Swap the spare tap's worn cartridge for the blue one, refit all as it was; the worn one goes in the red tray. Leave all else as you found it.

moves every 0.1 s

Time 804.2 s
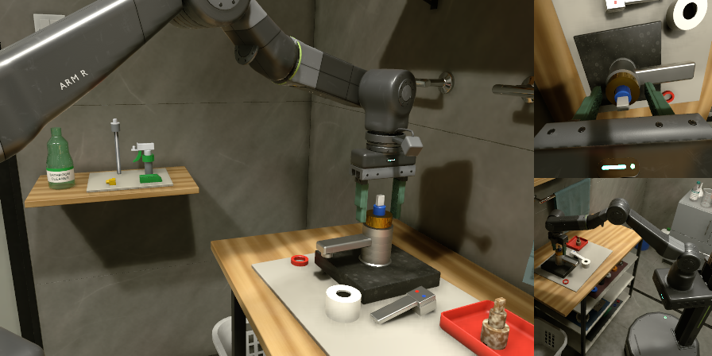C515 R552571443500600499407500464064e478478401

R499468499500483499500
R499461499500475499500
R493467502500470500500
R485480505500467500487
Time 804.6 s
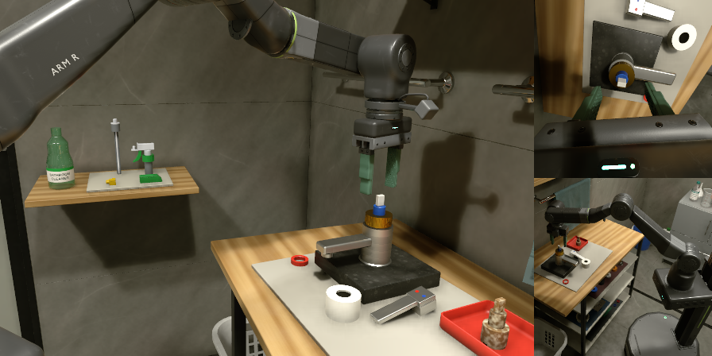C515 R551558444501600500427500431064e474471399

R475500508500466500500
R467518510500466500500
R463531511500467500500
R463536511500467500500
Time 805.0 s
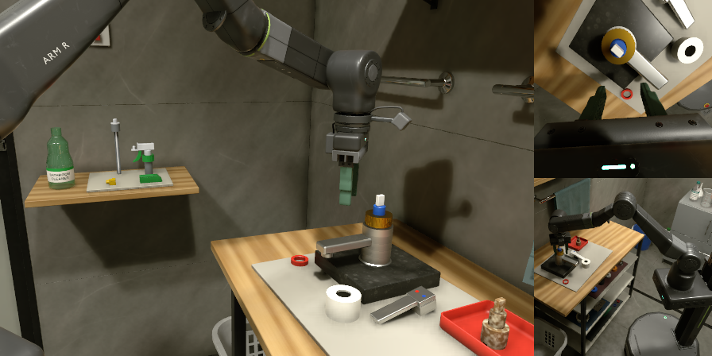C515 R537567448501600500471500404051e468466401

R465538511500467500500
R466539511500467500500
R468540510500467500500
R471541509500468500500
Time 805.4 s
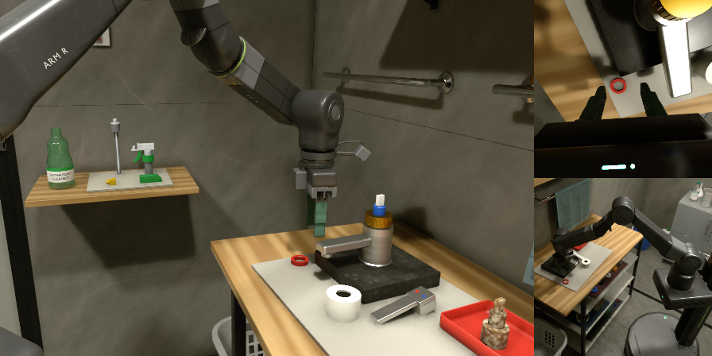C515 R523585453500600500521500402051e464469408

R477536506500475501500
R485529504500483501500
R492517502500491500500
hold
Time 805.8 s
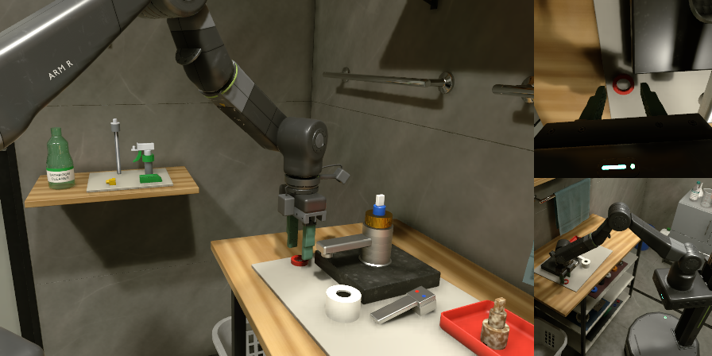C515 R517596455500600500543500409051e463474412

R499499499
hold
hold
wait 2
R500499500
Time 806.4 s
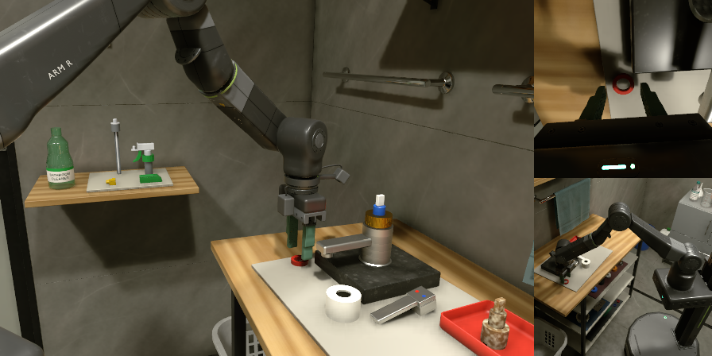C515 R517596455500600500542500409051e463474412

hold
R500499499
hold
hold
R499503499
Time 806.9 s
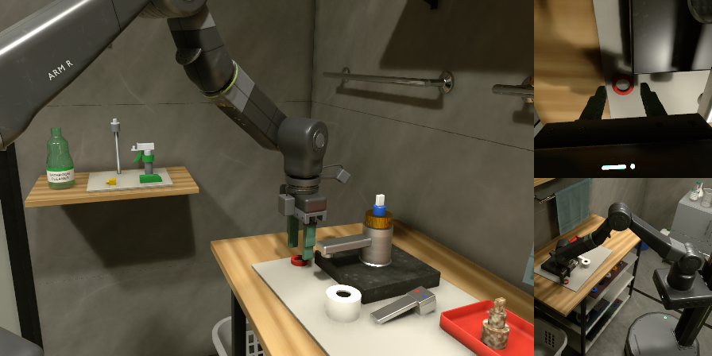C515 R517596455500600500542500409051e463474412

R499508499
R500510499
R500508500
R499506499
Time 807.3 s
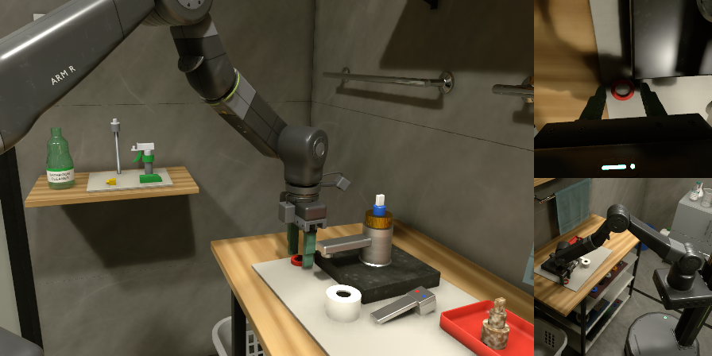C515 R518600454500600500542500409051e464477413

R499504499
hold
hold
R499499500500500500460
R499499500500500500460
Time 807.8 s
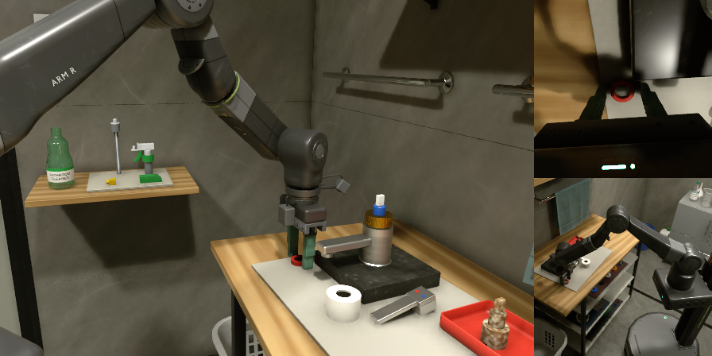C515 R518601454500600500542500409051e464478414

R499499500500500500460
R499499499501500500461
R499499499
hold
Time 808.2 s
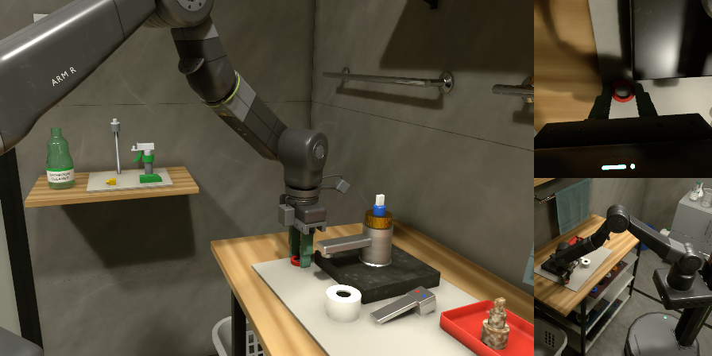C515 R517601454499600501542501409035e464478413

hold
R499489500
R500478499
R501466499
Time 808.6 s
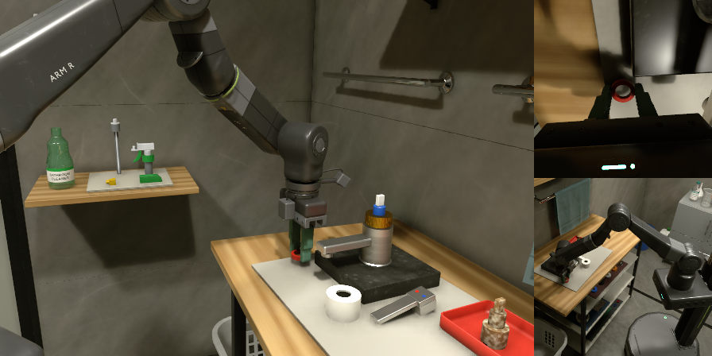C515 R517596454500600501542501409035e463475412

R502459498
R506453497
R510452496
R515453494
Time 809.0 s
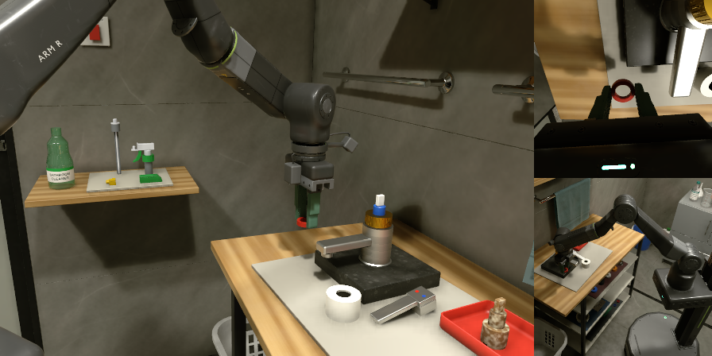C515 R521577453500600501542501409035e461464406

R519455493
R526458491
R531463489
R536469487
